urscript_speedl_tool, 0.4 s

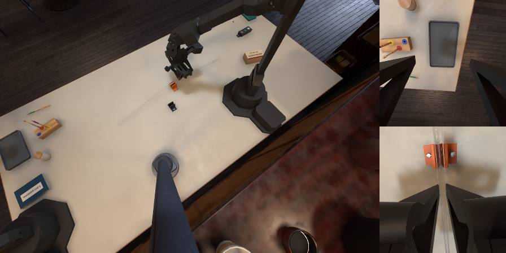R -46 596 475, 1 100 0, -58 1 82, 6. L -704 444 127, 0 100 -1, -80 -1 -60, 66. Camera 1442, 0 93 36, 100 0 0

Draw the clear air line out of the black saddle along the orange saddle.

speedl(in_tool([0.000, -0.001, 0.048, 0.00, 0.04, 0.03]), a=5) # right
rq_move(245) # right
speedl(in_tool([0.000, 0.000, 0.000, 0.00, 0.00, 0.00]), a=5) # left
rq_move(0) # left
